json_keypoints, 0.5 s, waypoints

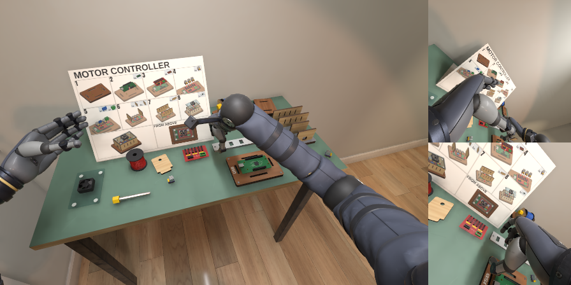R 576 -135 89, -1 -1 -100, 100 4 -1, 42, tips 15 8 119, 15 86 119, 6 44 75, -10 40 66, -22 39 59. L 520 194 262, 22 -97 13, -97 -21 11, 96, tips 15 12 123, 21 -106 124, 4 -106 125, -13 -107 122, -28 -104 102. Base. Head -14 46. Camera 129 -19 559, 68 -16 -71, -23 -97 0
{"right": {"points": [576.9, -134.4, 208.6, 545.0, -136.4, 88.9, 606.9, -133.8, 88.4], "thumb": [14.9, 7.7, 118.5], "index": [15.2, 85.6, 119.5], "middle": [6.2, 43.7, 74.9], "ring": [-9.8, 40.4, 65.7], "little": [-21.7, 38.9, 59.0]}, "left": {"points": [493.0, 309.5, 246.8, 463.4, 181.4, 268.6, 576.1, 205.7, 255.5], "thumb": [15.0, 12.0, 123.1], "index": [21.1, -105.6, 124.2], "middle": [4.0, -106.2, 125.3], "ring": [-12.6, -106.9, 121.5], "little": [-28.1, -104.4, 102.2]}, "base": [0.0, 0.0, 0.000], "head": [-0.236, 0.796]}

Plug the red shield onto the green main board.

{"right": {"points": [612.1, -63.1, 181.1, 581.0, -64.6, 61.0, 643.8, -61.3, 61.2], "thumb": [15.4, 7.4, 118.6], "index": [15.1, 86.0, 119.0], "middle": [6.2, 43.6, 75.1], "ring": [-9.8, 41.0, 66.0], "little": [-21.5, 38.9, 59.1]}, "left": {"points": [492.9, 309.6, 246.8, 463.3, 181.5, 268.6, 576.0, 205.7, 255.5]}, "base": [0.1, 0.0, 0.000]}
